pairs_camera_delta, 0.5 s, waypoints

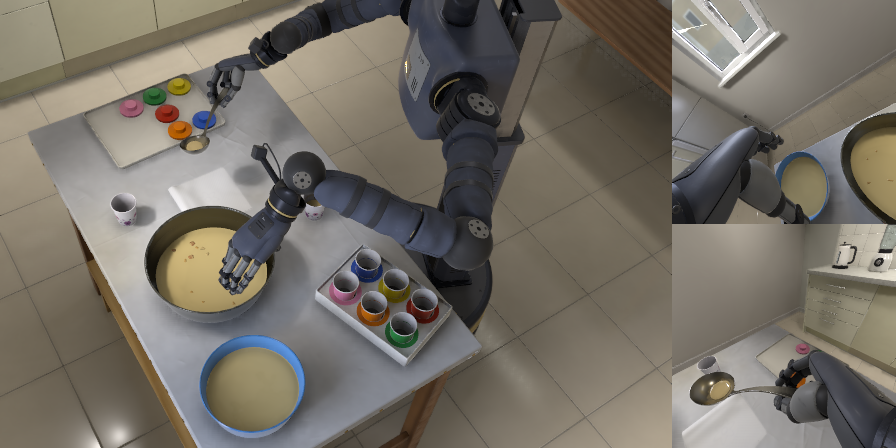R -274 -295 1843, -32 89 32, -87 -41 26, 6, tips 15 41 124, 24 66 125, 7 57 125, -10 41 61, -21 41 55. L -156 71 1407, -7 59 80, 75 -49 43, 96, tips 15 12 123, 21 -106 124, 4 -106 125, -13 -107 122, -28 -104 102. Base. Camera 1522, 8 -59 -80

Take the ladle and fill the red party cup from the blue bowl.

R: position x=+0 y=+0 z=+0 rotation rx=-0.2 ry=+0.0 rz=+0.2 grip=-6 thumb thumb_x=+1 thumb_y=+4 thumb_z=-1 index index_x=+0 index_y=-2 index_z=-1 middle middle_x=+0 middle_y=-1 middle_z=-1 ring ring_x=+0 ring_y=-1 ring_z=+1 little little_x=+0 little_y=+0 little_z=+0 | L: position x=+1 y=+1 z=+0 rotation rx=+0.0 ry=-0.2 rz=+0.3 | base forward=+0 left=+0 turn_left=+5.2
